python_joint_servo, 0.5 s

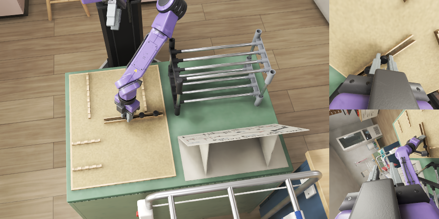R joints 154 15 68 132 -61 -108 -99, 414 -64 413, 86 -30 -42, -34 29 -90, 32. L joints 88 -12 52 44 -45 -64 15, 581 -79 40, 9 -11 -99, -80 -61 -1, 22. Torso joints 796. Base. Camera 1274 -91 1357, -46 12 -88, 23 97 1
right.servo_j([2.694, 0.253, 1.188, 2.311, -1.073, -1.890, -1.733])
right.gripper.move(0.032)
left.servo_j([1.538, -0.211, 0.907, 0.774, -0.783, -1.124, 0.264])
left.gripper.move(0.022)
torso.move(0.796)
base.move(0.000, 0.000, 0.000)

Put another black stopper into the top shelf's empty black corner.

right.servo_j([2.696, 0.253, 1.190, 2.309, -1.069, -1.891, -1.734])
left.servo_j([1.721, -0.069, 0.970, 1.032, -0.784, -1.166, 0.353])
left.gripper.move(0.000)
torso.move(0.795)
